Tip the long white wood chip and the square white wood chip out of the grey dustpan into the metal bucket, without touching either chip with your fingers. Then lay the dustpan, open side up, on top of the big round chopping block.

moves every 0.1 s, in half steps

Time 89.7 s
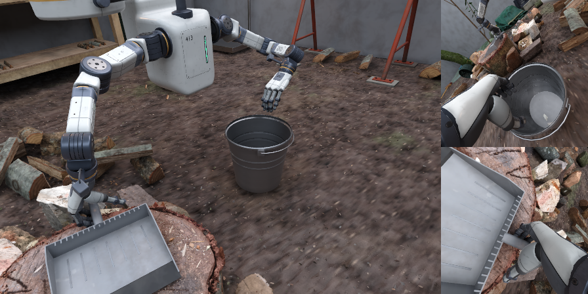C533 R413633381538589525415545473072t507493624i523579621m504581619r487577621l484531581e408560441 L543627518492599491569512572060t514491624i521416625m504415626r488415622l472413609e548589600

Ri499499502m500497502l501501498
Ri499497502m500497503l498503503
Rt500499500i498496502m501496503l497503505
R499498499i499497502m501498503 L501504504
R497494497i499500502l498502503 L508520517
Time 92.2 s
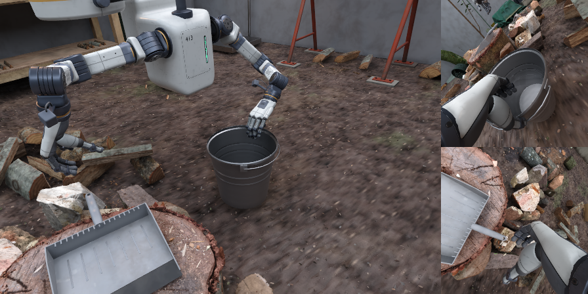C533 R403601395539589525414545474070t507491623i521577625m504576625r487577621l482534583e386558454 L525648501493599492569511572062t515493624i521416625m504415626r488415622l472413609e541605586

L459500454t500486499
L464500459
L475500471
L485498484
L497492497
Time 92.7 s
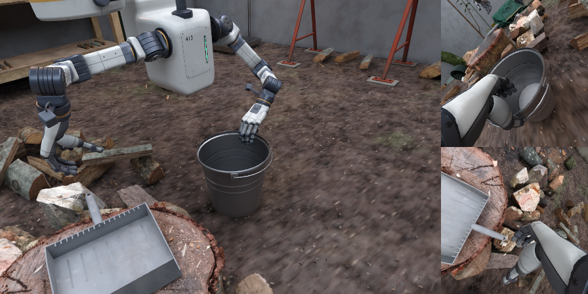C533 R403601395539589525414545474070t507491623i521577625m504576625r487577621l482534583e386558454 L518648493493599492568511572057t515488624i521416625m504415626r488415622l472413609e540608578

L504480507
L511454512t500493500
L516430517t500497500
L527422532t500502500
L540426545t500508500
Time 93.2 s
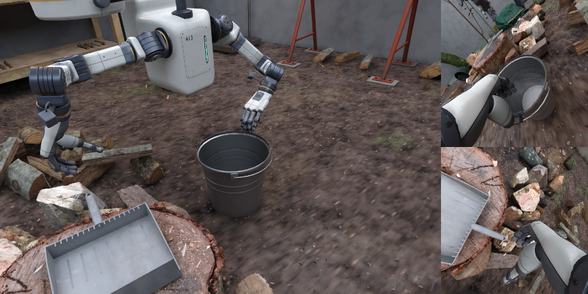C533 R403601395539589525414545474070t507491623i521577625m504576625r487577621l482534583e386558454 L521635497492599491568512572051t515482624i521416625m504415626r488415622l472413609e544603582

L549428555t500509500
L549432558
L540444548
L529462533
L515482516
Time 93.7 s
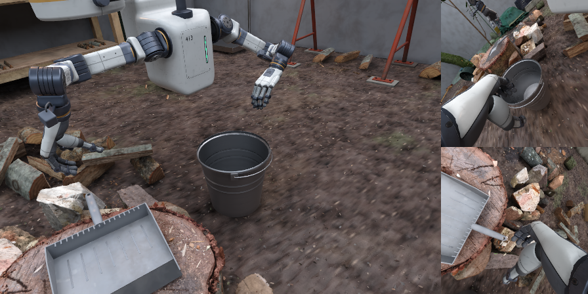C533 R403601395539589525414545474070t507491623i521577625m504576625r487577621l482534583e386558454 L532618510492599491569512572059t515490624i521416625m504415626r488415622l472413609e549592593

L504496504
hold
hold
hold
hold
